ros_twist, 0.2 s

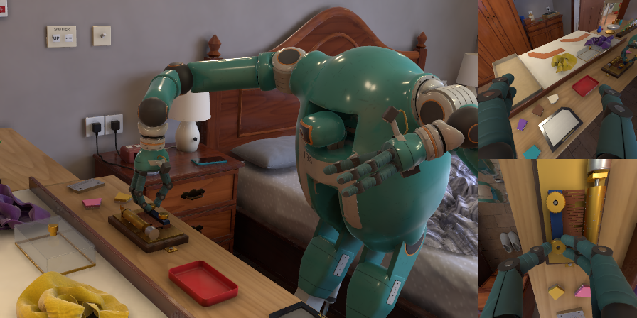R 486 -247 62, 1 0 -100, 100 -1 1, 14, tips 0 -16 144, 12 14 146, -12 15 146. L 445 309 306, 76 -50 -41, -61 -78 -17, 126, tips 0 75 145, 12 -74 147, -12 -74 147. Base. Camera 1176 919 630, -61 -73 -31, -78 62 7

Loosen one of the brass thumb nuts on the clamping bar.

right_twist: {linear: {x: -0.002, y: -0.002, z: -0.002}, angular: {x: 0.00, y: 0.01, z: 2.16}}
right_gripper: {position: 0.000}
right_thumb: {thumb_x: 0.000, thumb_y: -0.104, thumb_z: 0.055}
right_index: {index_x: 0.000, index_y: 0.089, index_z: 0.041}
right_middle: {middle_x: 0.000, middle_y: 0.089, middle_z: 0.042}
left_twist: {linear: {x: 0.000, y: 0.000, z: 0.000}, angular: {x: 0.00, y: 0.00, z: 0.00}}
left_gripper: {position: 0.126}
left_thumb: {thumb_x: 0.000, thumb_y: 0.000, thumb_z: 0.000}
left_index: {index_x: 0.000, index_y: 0.000, index_z: 0.000}
left_middle: {middle_x: 0.000, middle_y: 0.000, middle_z: 0.000}
cmd_vel: {linear: {x: 0.000, y: 0.000}, angular: {z: 0.00}}
